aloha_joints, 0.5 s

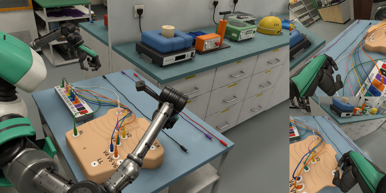R joints 132 76 -90 97 118 -86 0, 500 -306 987, -29 18 -94, 83 54 -15, 6, tips 17 32 106, 18 62 108, 7 44 74, -9 40 66, -22 39 59. L joints 103 72 -57 110 102 -83 23, 509 231 977, -19 -21 -96, -91 39 10, 6, tips 18 -32 106, 18 -62 108, 6 -44 74, -10 -40 66, -22 -39 59. Torso joints 113. Base. Camera 94 -792 1523, 51 68 -53, 82 -57 5
[1.805, 1.249, -0.997, 1.921, 1.778, -1.446, 0.406, 0.06, 0.018, -0.032, 0.106, 0.018, -0.062, 0.108, 0.006, -0.044, 0.074, -0.010, -0.040, 0.066, -0.022, -0.039, 0.059, 2.309, 1.333, -1.564, 1.696, 2.064, -1.503, 0.004, 0.06, 0.017, 0.032, 0.106, 0.018, 0.062, 0.108, 0.007, 0.044, 0.074, -0.009, 0.040, 0.066, -0.022, 0.039, 0.059, 0.113, 0.000, 0.000, 0.000]

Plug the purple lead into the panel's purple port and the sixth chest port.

[1.919, 0.985, -1.102, 1.599, 1.360, -1.581, 0.282, 0.06, 0.018, -0.032, 0.106, 0.019, -0.061, 0.108, 0.006, -0.044, 0.073, -0.010, -0.040, 0.066, -0.022, -0.039, 0.059, 2.338, 1.048, -1.664, 1.476, 1.704, -1.418, 0.092, 0.06, 0.017, 0.031, 0.107, 0.018, 0.062, 0.108, 0.007, 0.044, 0.074, -0.010, 0.041, 0.065, -0.021, 0.039, 0.059, 0.111, 0.000, 0.000, 0.000]
